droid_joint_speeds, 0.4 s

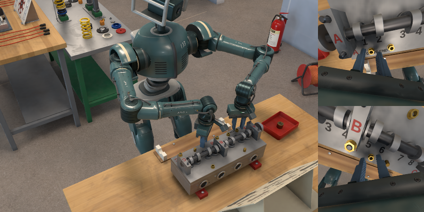R joints 88 21 -92 92 88 -87 34, 462 -44 135, 0 0 -100, 60 -80 0, 26. L joints 84 38 -87 100 85 -90 38, 463 147 136, 0 0 -100, -42 -91 0, 26. Torso joints 417. Base. Camera 1218 -687 1162, -67 37 -64, 50 87 -2

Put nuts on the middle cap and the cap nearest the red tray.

[-0.05, 0.00, -0.02, -0.01, -0.05, 0.04, 0.00, 0.76, -0.05, -0.01, -0.02, -0.01, -0.05, 0.05, 0.00, 0.76, 0.000, 0.000, 0.000, 0.000]
